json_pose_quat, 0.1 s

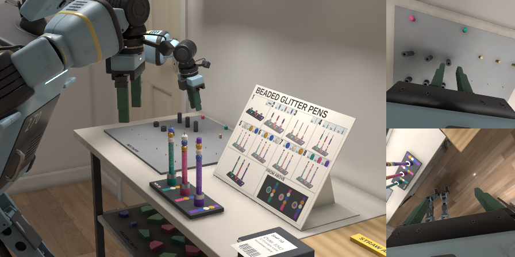R 424 -288 1134, 0 0 -100, 0 -100 0, 110. L 467 585 908, 17 11 -98, 57 -82 0, 28. Base. Camera 688 -1443 1454, -11 95 -30, 99 11 0
{"right": {"position": [0.424, -0.288, 1.134], "rotation": [0.002, -1.000, 0.000, -0.001], "gripper": 0.110}, "left": {"position": [0.467, 0.585, 0.908], "rotation": [0.028, -0.949, -0.299, -0.098], "gripper": 0.028}, "base": [0.000, 0.000, 0.000]}

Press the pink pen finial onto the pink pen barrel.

{"left": {"position": [0.471, 0.638, 0.897], "rotation": [0.031, -0.948, -0.299, -0.107]}}
